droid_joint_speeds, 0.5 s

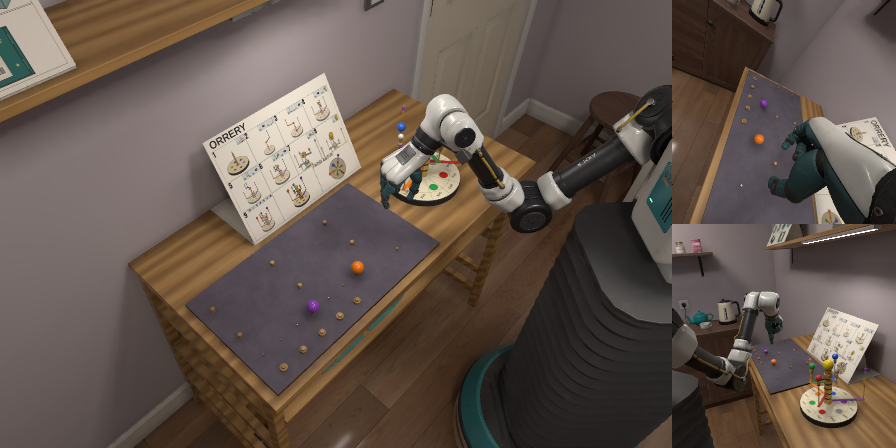R joints 38 -1 109 14 -109 -15, 540 -184 1016, 0 0 -100, 91 40 0, 29, tips 15 16 124, 15 77 125, 6 44 74, -10 40 66, -22 39 60. Torso joints 353. Base. Camera 710 677 1902, -2 -67 -75, -100 3 0

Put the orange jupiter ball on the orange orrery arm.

[-0.03, -0.13, -0.44, -0.22, 0.48, -0.02, 0.70, 0.000, 0.000, 0.000, 0.000, 0.000, 0.000, 0.000, 0.000, 0.000, 0.000, 0.000, 0.000, 0.000, 0.000, 0.000, 0.000, 0.000, 0.000, 0.000]
